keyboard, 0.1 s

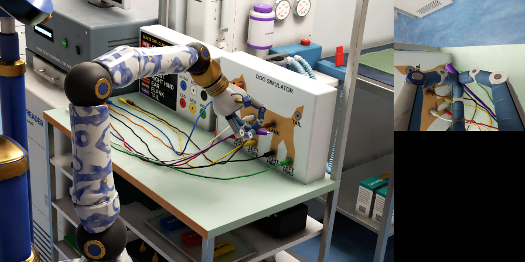R 177 658 1510, 63 77 7, -77 64 -3, 3, tips 0 -10 131, 8 3 134, -9 3 134. Base. Camera 842, 2 40 92, 100 -5 0

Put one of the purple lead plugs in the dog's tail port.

> d10 r4 w11 q4 l1 x3
